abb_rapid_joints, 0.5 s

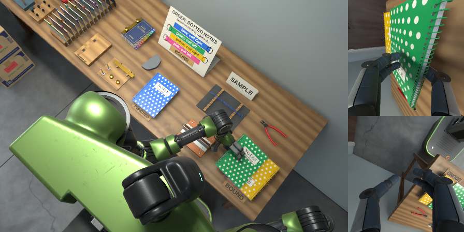R joints 32 -13 132 -15 -82 -159, 348 -423 163, -1 0 -100, -56 83 0, 30, tips 0 -24 145, 12 23 147, -12 23 147. L joints -25 1 96 11 -92 -68, 425 -72 62, -5 -78 -62, 4 62 -79, 23, tips 0 21 145, 12 -19 146, -12 -19 146. Torso joints 706. Base. Camera 33 -53 1336, 26 23 -94, 65 -76 -1
T_ROB_R: MoveAbsJ [32.0,-13.1,132.1,-15.4,-82.0,-159.3], vmax, fine, tool0;
T_ROB_R: g_MoveTo 30.2;
T_ROB_R: Set_thumb [0.0,-24.4,145.4];
T_ROB_R: Set_index [11.5,23.1,146.7];
T_ROB_R: Set_middle [-11.5,22.8,146.7];
T_ROB_L: MoveAbsJ [-24.6,0.8,95.9,11.0,-92.4,-68.1], vmax, fine, tool0;
T_ROB_L: g_MoveTo 23.2;
T_ROB_L: Set_thumb [0.0,21.2,145.3];
T_ROB_L: Set_index [11.5,-19.3,146.1];
T_ROB_L: Set_middle [-11.5,-19.0,146.4];
Set_torso [706.3];
Set_base [0.0,0.0,0.0];

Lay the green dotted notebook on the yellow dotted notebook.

T_ROB_R: g_MoveTo 30.1;
T_ROB_R: Set_thumb [0.0,-24.3,145.4];
T_ROB_R: Set_index [11.5,22.9,146.7];
T_ROB_R: Set_middle [-11.5,23.3,146.8];
T_ROB_L: MoveAbsJ [-31.3,3.9,95.0,-0.4,-98.9,-62.3], vmax, fine, tool0;
T_ROB_L: g_MoveTo 40.5;
T_ROB_L: Set_thumb [0.0,31.5,145.3];
T_ROB_L: Set_index [11.5,-27.1,146.2];
T_ROB_L: Set_middle [-11.5,-26.9,146.4];
Set_base [-0.1,0.0,0.0];
